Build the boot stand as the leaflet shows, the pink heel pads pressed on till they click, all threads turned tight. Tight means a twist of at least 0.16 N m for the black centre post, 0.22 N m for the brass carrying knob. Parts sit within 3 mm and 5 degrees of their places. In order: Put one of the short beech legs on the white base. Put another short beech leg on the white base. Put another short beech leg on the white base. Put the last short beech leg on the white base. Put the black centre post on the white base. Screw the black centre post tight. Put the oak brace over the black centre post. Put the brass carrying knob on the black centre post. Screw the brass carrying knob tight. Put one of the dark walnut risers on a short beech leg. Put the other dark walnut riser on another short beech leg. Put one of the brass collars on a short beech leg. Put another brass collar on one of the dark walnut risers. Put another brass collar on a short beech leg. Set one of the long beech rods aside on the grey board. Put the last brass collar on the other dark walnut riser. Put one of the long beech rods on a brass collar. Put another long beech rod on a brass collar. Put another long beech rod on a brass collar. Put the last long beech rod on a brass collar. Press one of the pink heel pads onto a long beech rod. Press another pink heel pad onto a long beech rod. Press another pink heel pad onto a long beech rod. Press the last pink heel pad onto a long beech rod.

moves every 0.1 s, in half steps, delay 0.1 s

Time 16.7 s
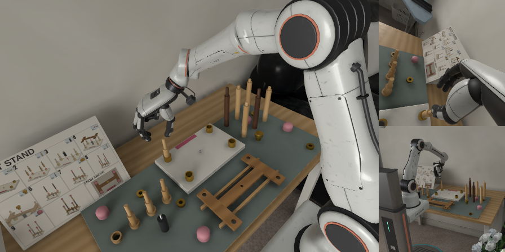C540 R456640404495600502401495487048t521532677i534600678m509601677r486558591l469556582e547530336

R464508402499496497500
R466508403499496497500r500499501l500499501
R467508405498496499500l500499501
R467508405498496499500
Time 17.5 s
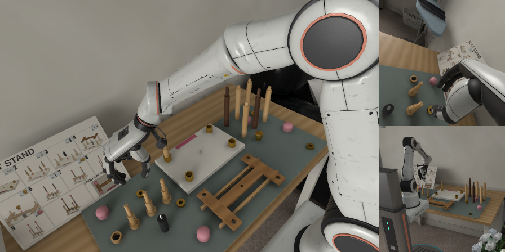C540 R439645361499600501402500482048t521532677i534601678m509601677r486557594l469555584e545526321

R478524434
R487528461
R497528485
R503516499
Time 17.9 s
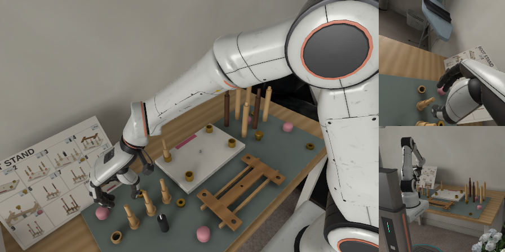C540 R435650349501600501402501481048t521532677i534601678m509601677r486557594l469555584e542527320

R504504500499498502500
hold
hold
R502498501
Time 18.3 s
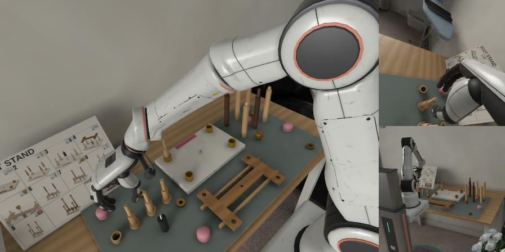C540 R435652349500600500402500480048t521532677i534601678m509601677r486557594l469555584e541527320

hold
hold
R504498502
hold
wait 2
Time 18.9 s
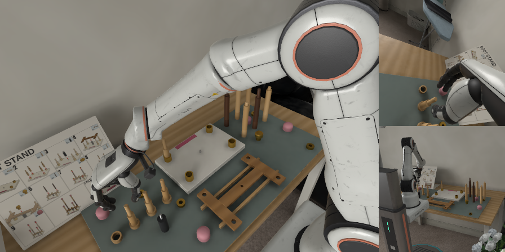C540 R435652349500600500402500480048t521532677i534601678m509601677r486557594l469555584e541527320

R502512501t500505500i500496500m500496500
R502528501
R504548500t500505500i500496500m500496500
R504560500t500504500i500496500m500496500
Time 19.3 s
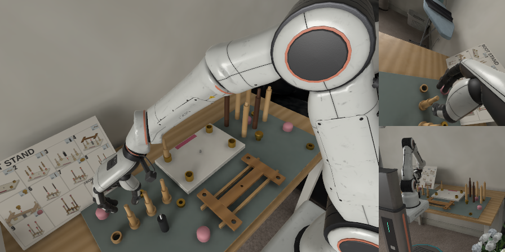C540 R435658349500600500402500480039t521537677i534597678m509597677r486557594l469555584e538529322

R503566499t500504500i500496500m500496500
R502562501t500501500i500501500m500501500
R503548499t500504499i500499500m500499500r500500499l501501499
R503532499t500501500m500498500r499500500l501500500
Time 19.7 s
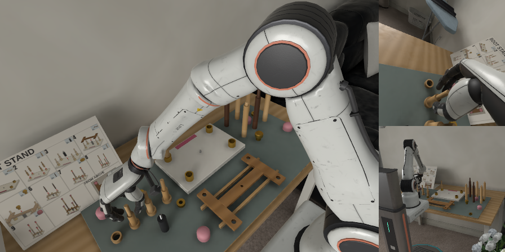C540 R435672349501600500402501480034t521540676i534595678m509595678r486557594l470555584e530534326

R503514499t500502500i500499500m500499500r499500500
Rt500505499i500498500m500498500r500500498l500500498
Rt500499500i500499500r501500500l500500501
Rt500501500l500500501
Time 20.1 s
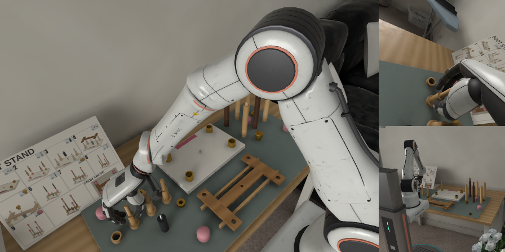C540 R435674349500600500402500480028t521543676i534592678m509592677r486557593l470555584e529534327

Rt500497500
Rt500498500
Rt500503500i500496500m500496500
Rt500503500
Rt500503500i500496500m500496500
Rt500503500i500496500m500496500
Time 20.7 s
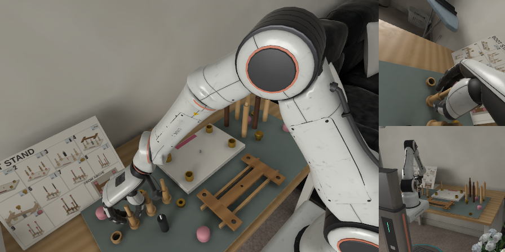C540 R435674349500600500402500480023t522544676i534589678m509588678r486557593l470555585e529534327

Ri500496500m500496500
Rt500503500i500496500m500496500
Rt500498500i500496500m500501500
Ri500496500m500501500
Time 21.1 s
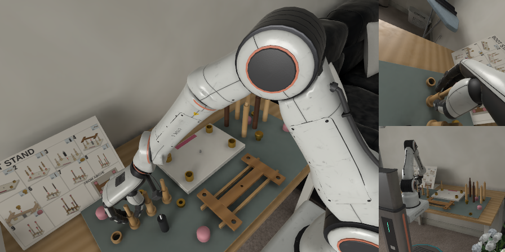C540 R435674349500600500402500480018t522545676i534584678m509585678r486557593l470555585e529534327

Rt499500500i499500500m500499500
Rt500505499i499500499m500497499r499500499l500500499
Rt500507499i500499499m500496499r499500496l501500496
Rt500505499m500498499
